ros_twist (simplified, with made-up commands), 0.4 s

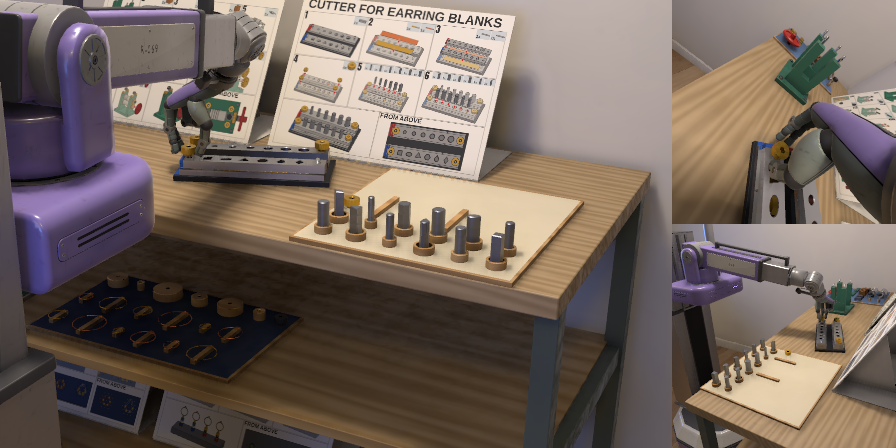R 624 180 57, 4 -1 -100, 6 100 -1, 30, tips 15 25 122, 24 70 123, 6 71 123, -9 31 79, -18 32 70. Base. Camera -864 -854 626, 83 42 -37, 45 -89 1

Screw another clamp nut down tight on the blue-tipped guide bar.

twist: {linear: {x: 0.002, y: -0.001, z: 0.000}, angular: {x: 0.05, y: 0.09, z: 1.53}}
gripper: {position: 0.030}
thumb: {thumb_x: 0.000, thumb_y: 0.000, thumb_z: 0.000}
index: {index_x: 0.000, index_y: 0.000, index_z: 0.000}
middle: {middle_x: 0.000, middle_y: 0.000, middle_z: 0.000}
ring: {ring_x: 0.000, ring_y: 0.000, ring_z: 0.000}
little: {little_x: 0.000, little_y: 0.000, little_z: 0.000}
cmd_vel: {linear: {x: 0.000, y: 0.000}, angular: {z: 0.000}}
